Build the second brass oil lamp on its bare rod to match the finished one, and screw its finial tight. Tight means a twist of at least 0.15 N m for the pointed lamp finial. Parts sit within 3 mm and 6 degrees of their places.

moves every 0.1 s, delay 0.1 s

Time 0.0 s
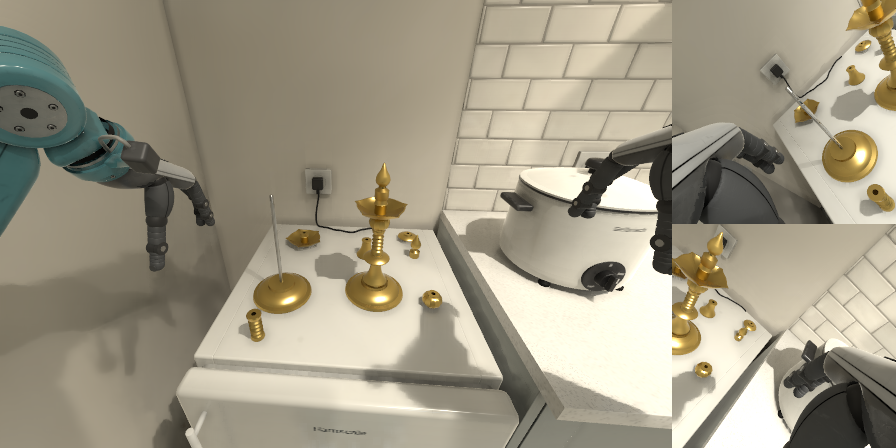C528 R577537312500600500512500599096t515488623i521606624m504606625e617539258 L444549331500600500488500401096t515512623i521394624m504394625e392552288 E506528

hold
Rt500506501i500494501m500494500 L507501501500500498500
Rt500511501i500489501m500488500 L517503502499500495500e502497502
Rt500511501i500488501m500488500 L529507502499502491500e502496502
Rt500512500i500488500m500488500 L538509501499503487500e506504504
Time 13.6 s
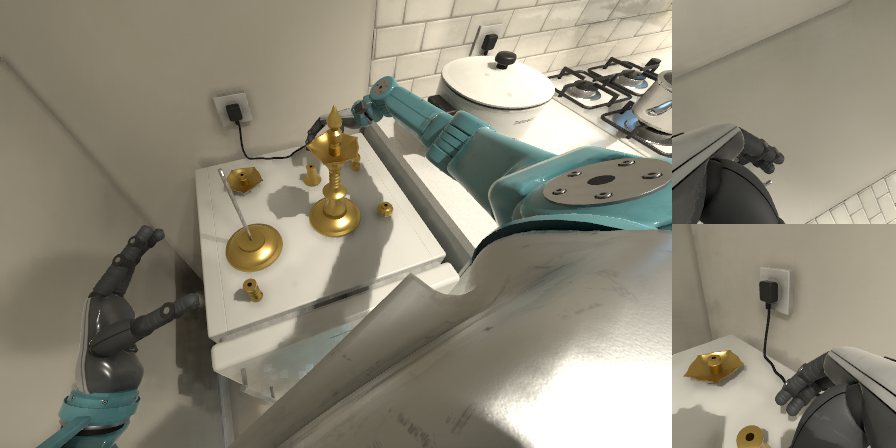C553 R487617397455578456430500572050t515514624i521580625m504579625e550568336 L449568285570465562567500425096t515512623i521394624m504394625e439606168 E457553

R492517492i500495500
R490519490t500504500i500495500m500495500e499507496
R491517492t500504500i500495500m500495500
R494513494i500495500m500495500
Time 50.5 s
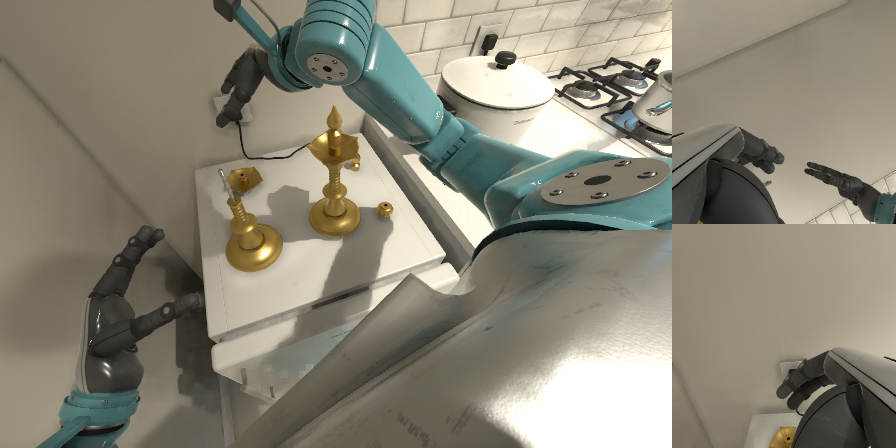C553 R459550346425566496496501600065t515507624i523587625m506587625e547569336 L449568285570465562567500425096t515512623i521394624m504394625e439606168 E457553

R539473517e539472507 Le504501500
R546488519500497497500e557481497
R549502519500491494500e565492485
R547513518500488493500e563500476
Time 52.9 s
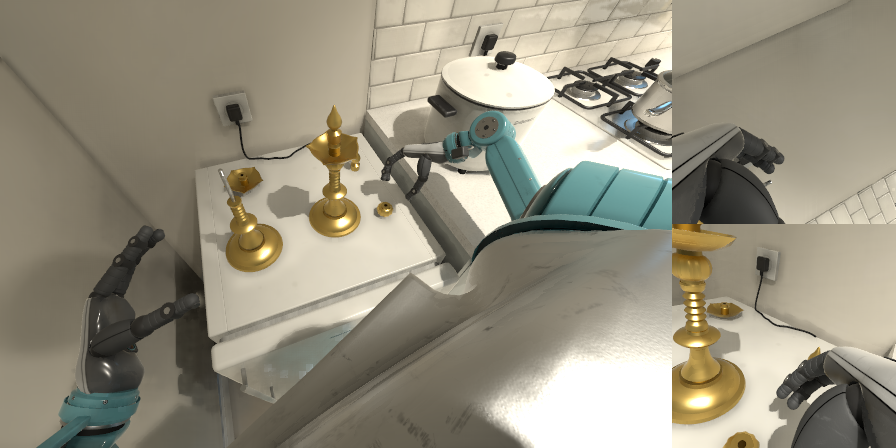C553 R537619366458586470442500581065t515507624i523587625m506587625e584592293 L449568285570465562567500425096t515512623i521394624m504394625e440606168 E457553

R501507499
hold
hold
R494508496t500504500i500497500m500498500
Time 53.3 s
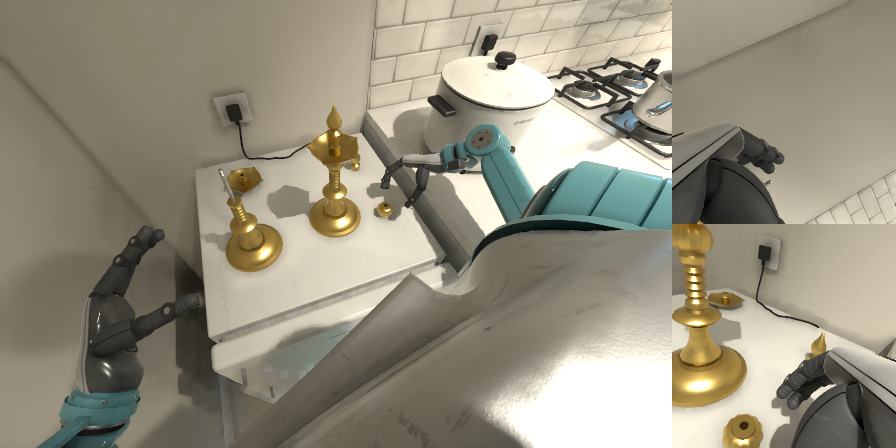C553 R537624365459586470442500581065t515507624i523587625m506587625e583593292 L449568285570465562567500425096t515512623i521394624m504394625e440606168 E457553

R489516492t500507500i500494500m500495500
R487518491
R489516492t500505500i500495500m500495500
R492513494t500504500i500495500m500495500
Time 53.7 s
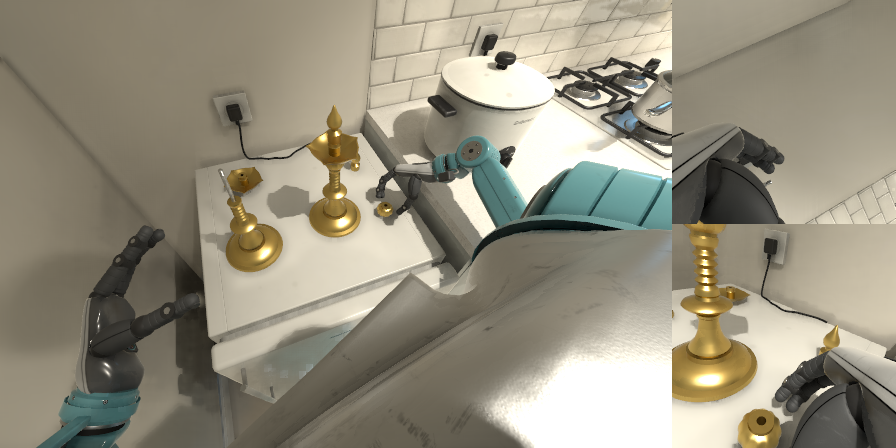C553 R533630363459586470442500581054t515513624i523582625m506582625e582595289 L449568285570465562567500425096t515512623i521394624m504394625e440606169 E457553

R495509496t500504500i500495500m500495500
R497504498t500504500i500496500m500495500
Rt500504500i500496500m500495500
Ri501496500m500495500
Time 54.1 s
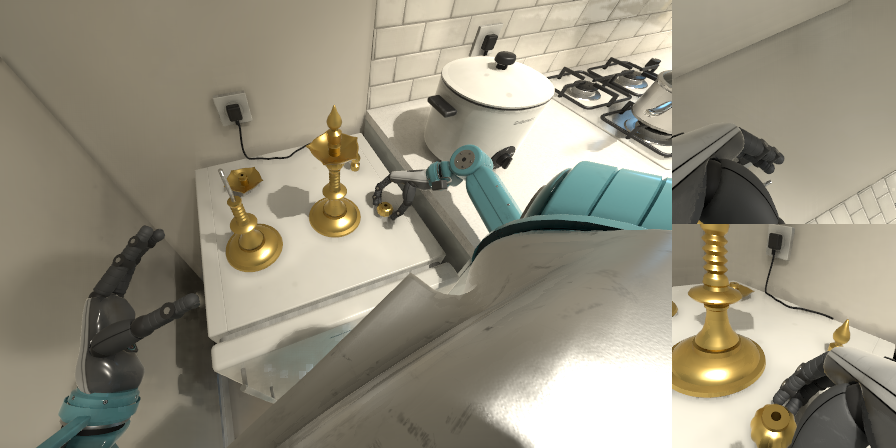C553 R531633361459586471442500581044t515517624i523576625m506576625e580597287 L449568285570465562567500425096t515512623i521394624m504394625e440606169 E457553

Rt500503500i501496500m500495500
Rt500504500i500496500m500495500
Rt500499500i500496500m500495500
Rt500499500i500501500m500501500
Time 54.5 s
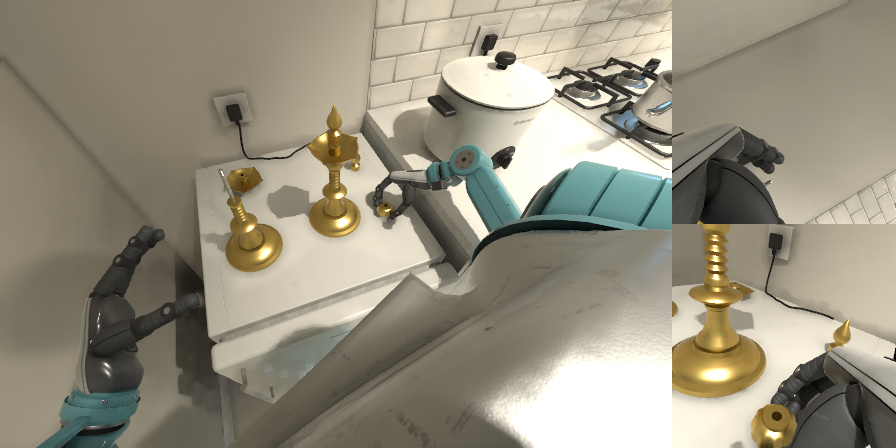C553 R531633361459586471442500581037t515519624i524571625m506571625e580597287 L449568285570465562567500425096t515512623i521394624m504394625e440606168 E457553

Rt501508499i499497500m500497499
Rt502519497i499494499m500494498
Rt502524494i499489497m500489496
Rt501519496i499491498m500491497
Rt501515496
Rt501515497
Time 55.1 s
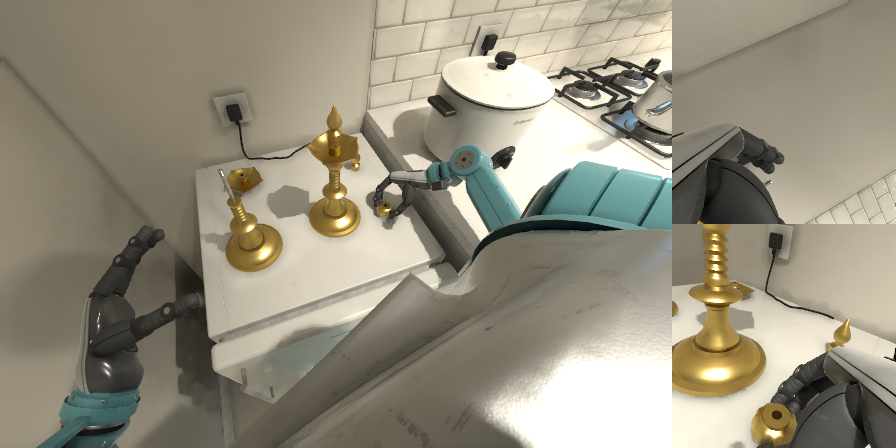C553 R531633361459586470442500581034t515522624i524571625m507570625e580597287 L449568285570465562567500425096t515512623i521394624m504394625e440606168 E457553

hold
Rm499491498
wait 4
R498498501
R495494503
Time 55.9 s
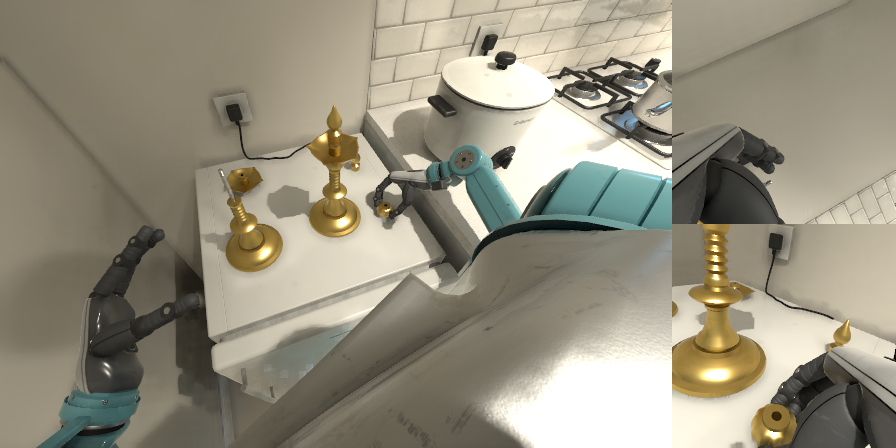C553 R531633361459586470442500581034t515521624i524571625m506569625e580597287 L449568285570465562567500425096t515512623i521394624m504394625e440606168 E457553

R490487507
R486481510t501519495i499491498
R482474515t501522495i499490498m500490497
R478470519500499500500t501524493i499489497m500489496
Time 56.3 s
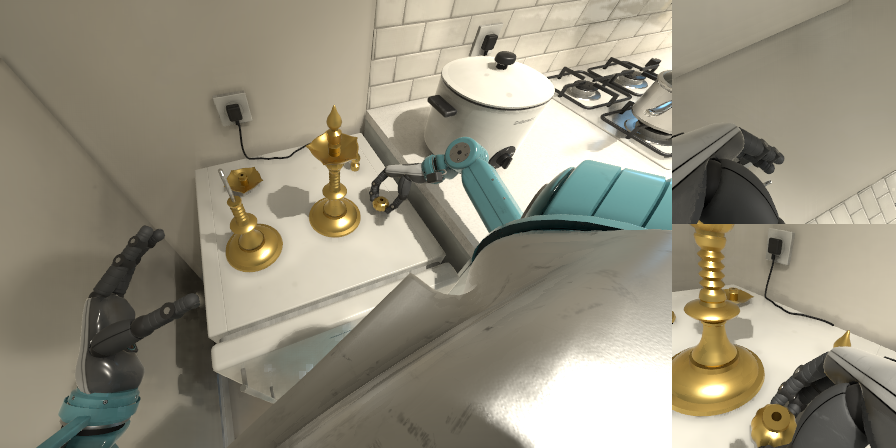C553 R527629364459586470442500581034t515521624i524571625m506569625e579596291 L449568285570465562567500425096t515512623i521394624m504394625e440606168 E457553

R474467522
R470465524500499500500t502523494e483491535
R468463525501498501500
R467462525501498501500
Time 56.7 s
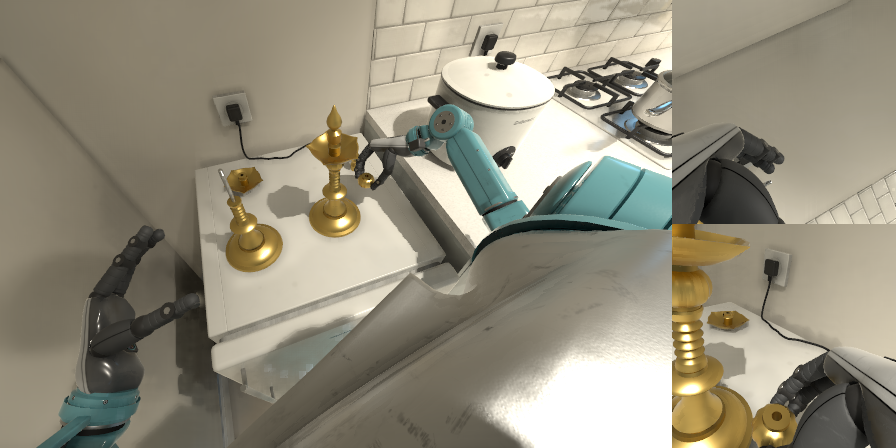C553 R516615373460586469440501580033t514522624i524570625m506569625e575593304 L449568285570465562567500425096t515512623i521394624m504394625e440606168 E457553

R466463523500497500500
R464463520500497500500
R463463515500497500500
R462464508501497500500
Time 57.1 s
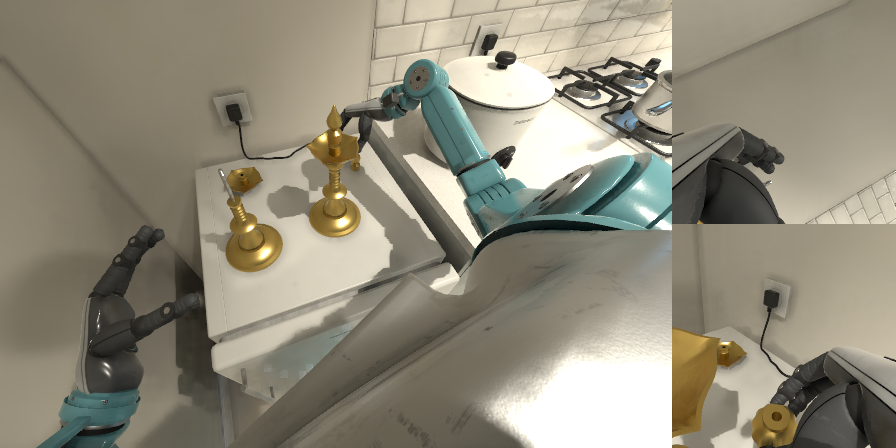C553 R502600382461586468437501578033t514522624i524570625m506569625e565585320 L449568285570465562567500425096t515512623i521394624m504394625e440606168 E457553

R462466500501496501500
R463468491500495501500
R464470483500495501500
R465472475500495500500
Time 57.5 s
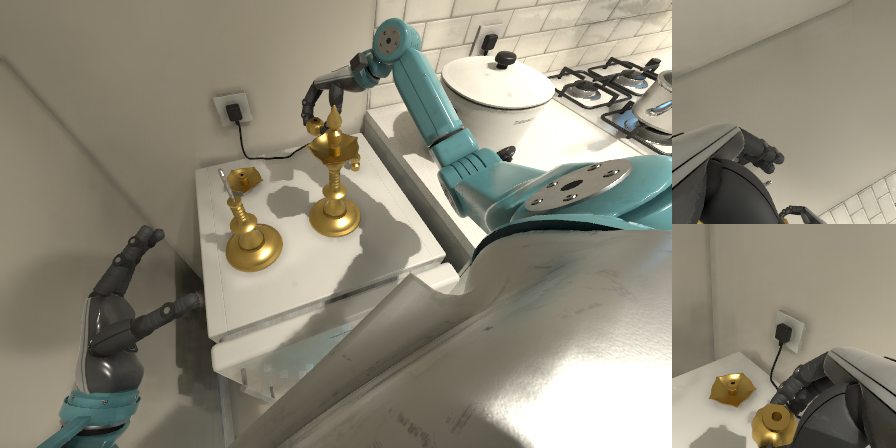C553 R486585383463586466432500574033t514522624i524570625m506569625e554578329 L449568285570465562567500425096t515512623i521394624m504394625e440606168 E457553

R467475468500495500500
R469478463500496501500
R472481460500497501500
R474483458500498500500
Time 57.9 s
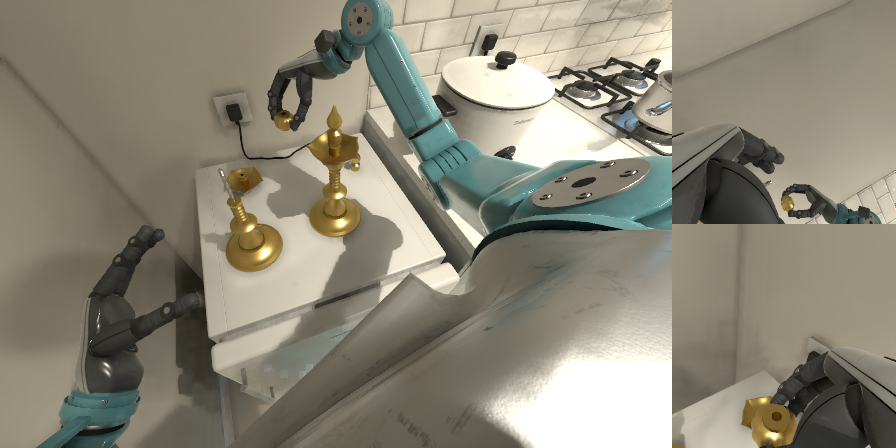C553 R472575370466587464428500569033t514522624i524570625m506569625e547577331 L449568285570465562567500425096t515512623i521394624m504394625e440606168 E457553

R475485456500498500500e481506496
R475488455
R477491456t504523494
R479493461499499501500
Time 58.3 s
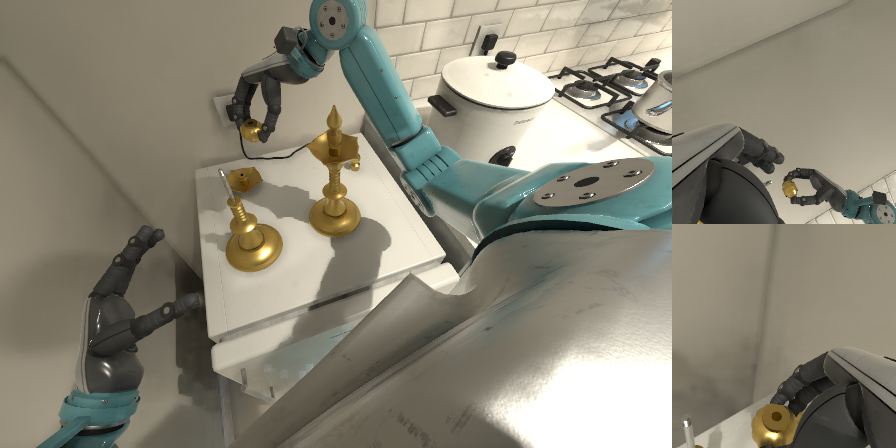C553 R461569352467587463426500567033t514522624i524570625m506569625e539580330 L449568285570465562566500425096t515512623i521394624m504394625e440606168 E457553

R482497468
R484500476
R488502484
R491503491
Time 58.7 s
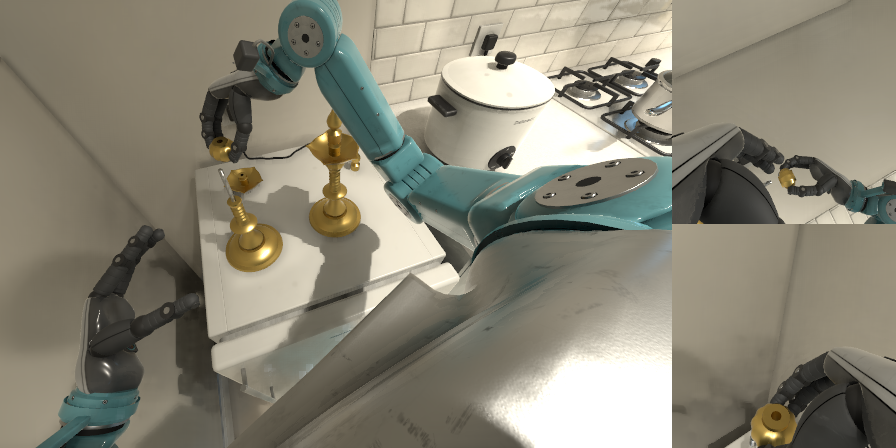C553 R452568338466586462425500567033t515522624i524570625m506569625e533581327 L449568285570465562566500425096t515512623i521394624m504394625e440606168 E457553

R496502496
hold
hold
hold
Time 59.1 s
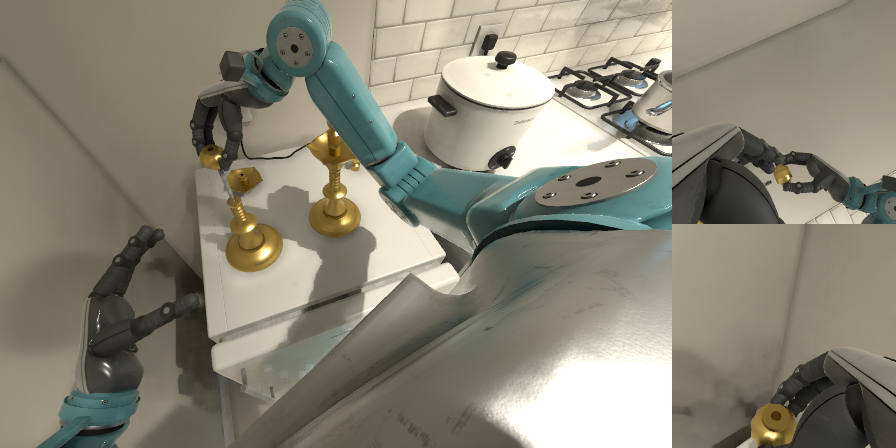C553 R450568335466586462425500567033t515522624i524570625m506569625e531582327 L449568285570465562567500425096t515512623i521394624m504394625e440606168 E457553

R500502501499500499500
R500504502497500498500
R500504501
R500504500
R500504500
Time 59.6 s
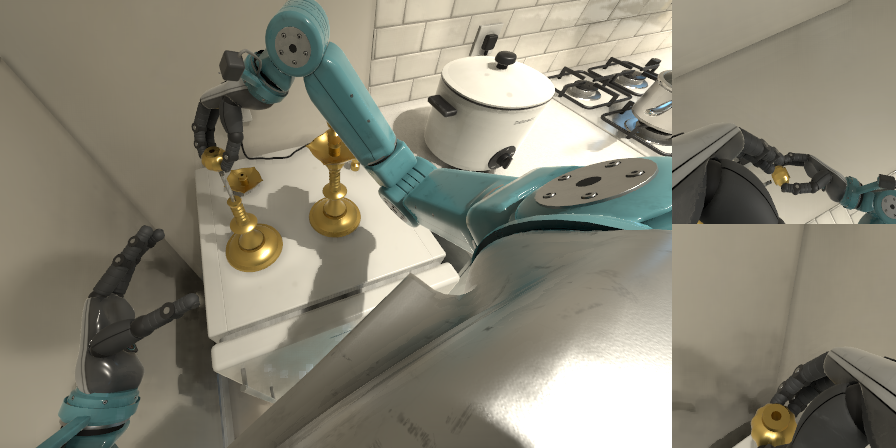C553 R450570336468586460425503567033t515522624i524570625m506569625e531582327 L449568285570465562567500425096t515512623i521394624m504394625e440606168 E457553

R500503500
R500503500
R500504500
hold
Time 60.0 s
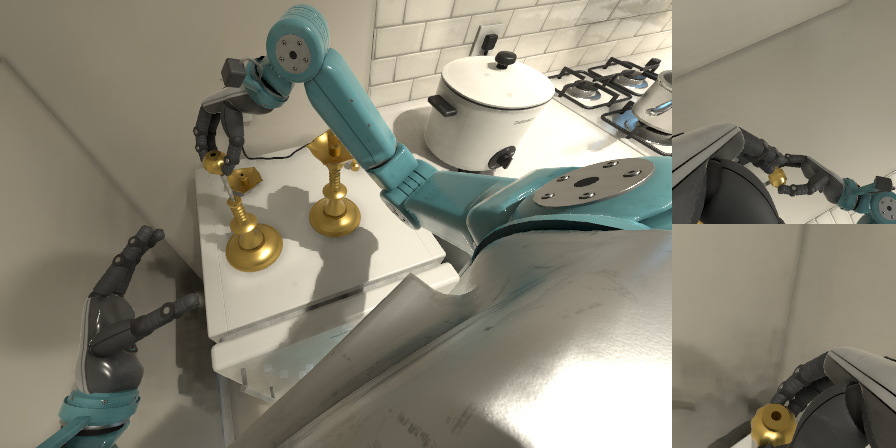C553 R450572336468586460425503567033t515522624i524570625m506569625e532583326 L449568285570465562566500425096t515512623i521394624m504394625e440606168 E457553

Rt501523494i498488498
hold
hold
R500497500
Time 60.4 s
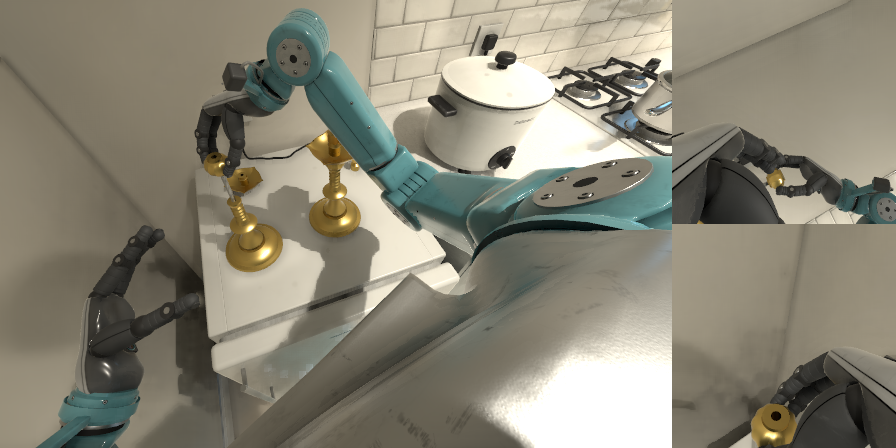C553 R450573336468586460425503567033t514522624i524570625m506569625e532584326 L449568285570465562567500425096t515512623i521394624m504394625e440606168 E457553

R500494500
R500493500
R500493500
hold
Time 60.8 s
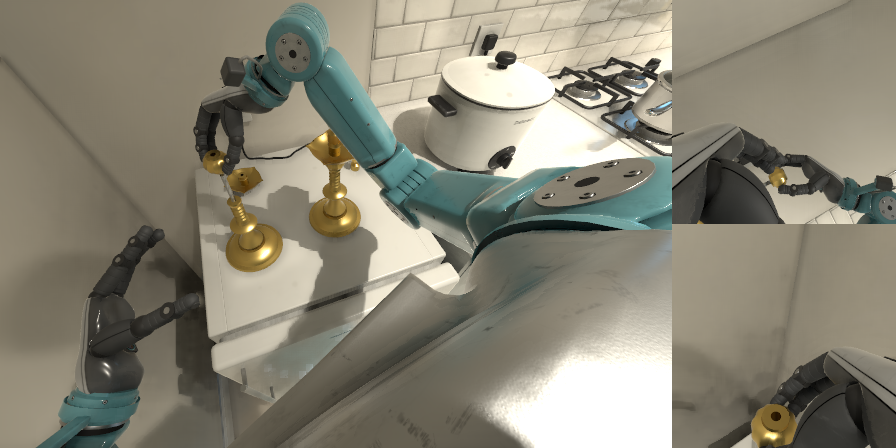C553 R450571336468586460425503567033t514522624i524570626m506569625e532583326 L449568285570465562567500425096t515512623i521394624m504394625e440606168 E457553

hold
hold
R501499499498500502500
R501499499497500503500
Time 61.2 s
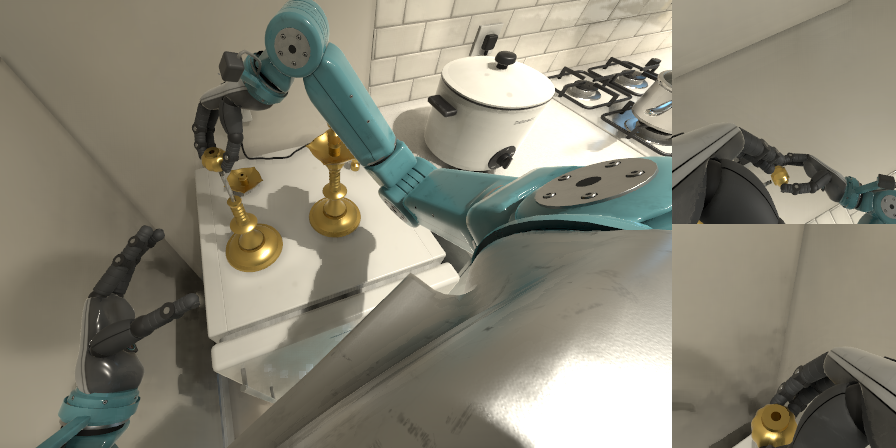C553 R450570336468586460425503567033t514522624i524570626m506569625e531582327 L449568285570465562567500425096t515512623i521394624m504394625e440606168 E457553

R501500499
R501501500499500501500
R500503500
R500504500
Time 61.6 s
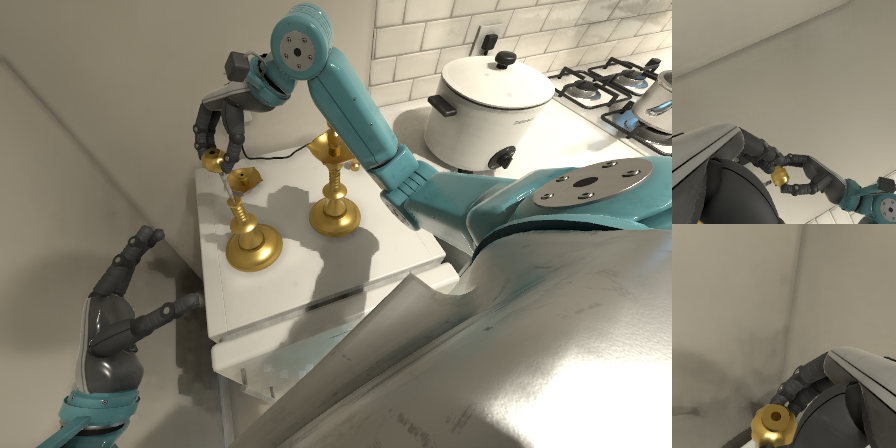C553 R450570335465584457425503566033t514522624i524570626m506569625e532584326 L449568285570465562567500425096t515512623i521394624m504394625e440606168 E457553

R500504500
R500504500
Rt504523494i498488497
hold
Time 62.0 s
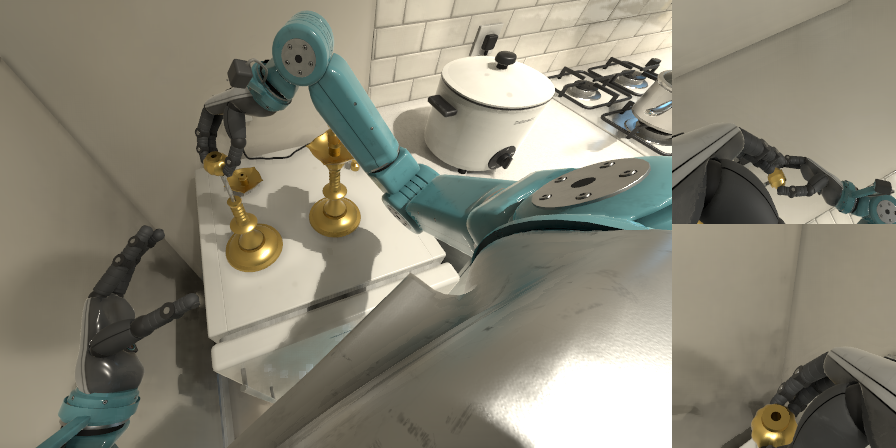C553 R450572335465583457425503566033t514522624i524570626m506569625e533585325 L449568285570465562567500425096t515512623i521394624m504394625e440606168 E457553

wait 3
R501499499
hold
hold
R501503499
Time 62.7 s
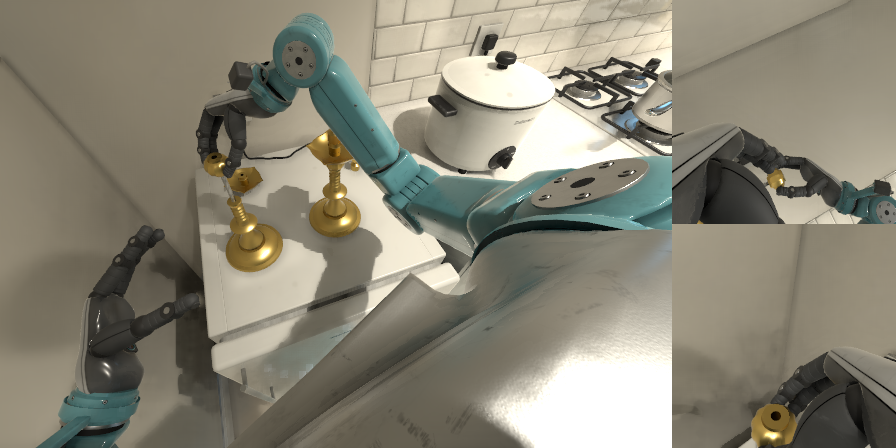C553 R450572335465583457425503567033t515522624i523570625m506569625e533585325 L449568285570465562567500425096t515512623i521394624m504394625e440606168 E457553

R501509499
R501516500
R500521500
R500525500t502523494m501490497
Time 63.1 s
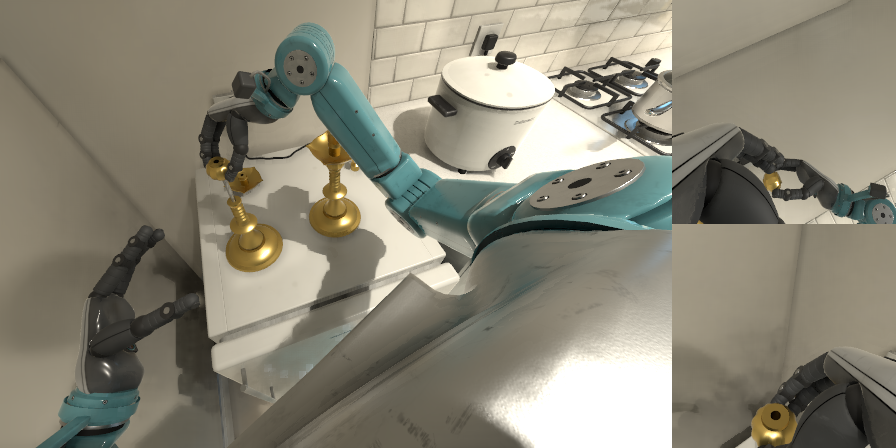C553 R450576335465583457425503566033t515522624i523571626m506569625e535587323 L449568285570465562566500425096t515512623i521394624m504394625e440606168 E457553

R500527499
R501524499
R501519500
R500513500
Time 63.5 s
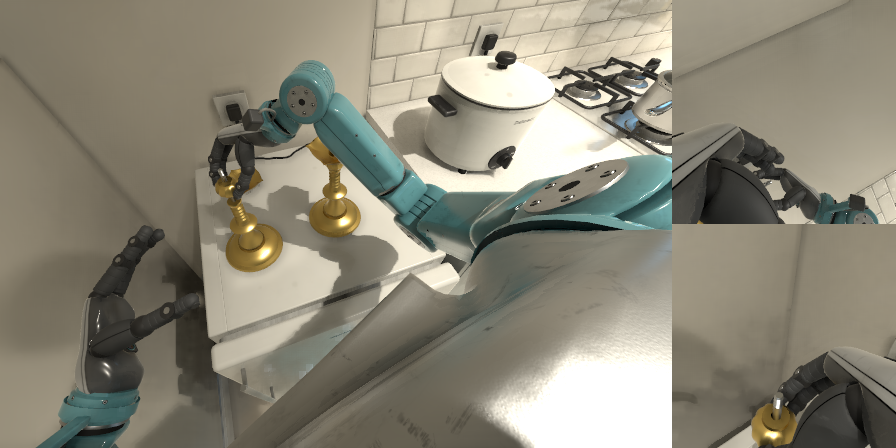C553 R450586335465583457425503566033t515522624i523571626m506569625e539591319 L449568285570465562566500425096t515512623i521394624m504394625e440606168 E457553

R500509499
hold
hold
hold
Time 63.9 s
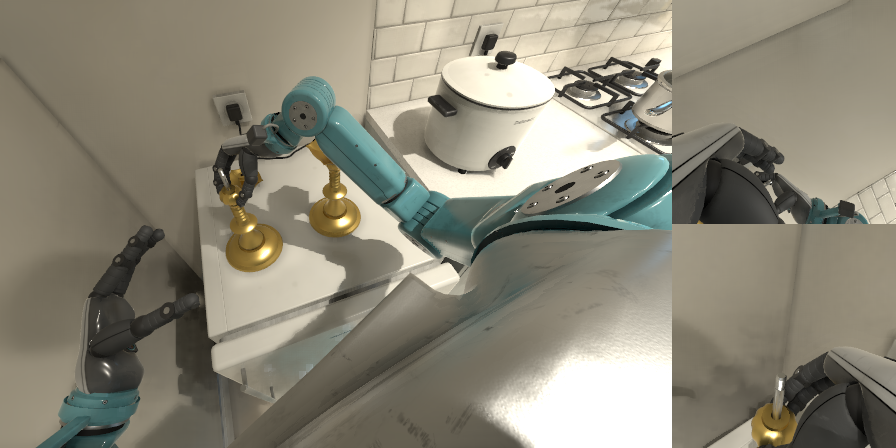C553 R450591335465583457425503566033t515522624i524571626m507569625e540593317 L449568285570465562566500425096t515512623i521394624m504394625e440606168 E457553

R500500500t501512498i499494499m500495499
Rt501500500i500499500m500499500
Rt500499500i500501500m500501500
Rt500499500i500502500m500502500
Rt500498500i500502500m500502500
